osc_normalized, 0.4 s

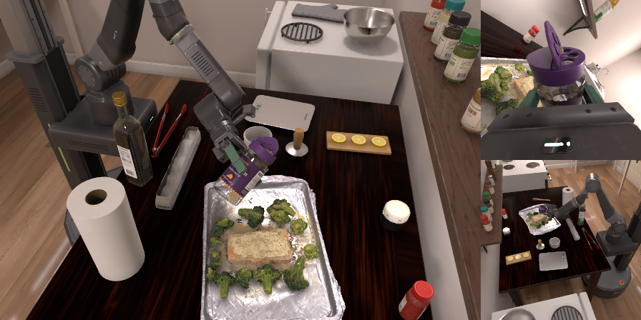R 623 -358 174, 62 -77 -16, -34 -45 83, 75. Base. Camera 734 -954 786, -16 71 -68, 98 22 0

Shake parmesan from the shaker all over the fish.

[-0.133, 0.573, 0.127, 0.219, -0.248, -0.144, -0.25, 0.000, 0.000, 0.000]
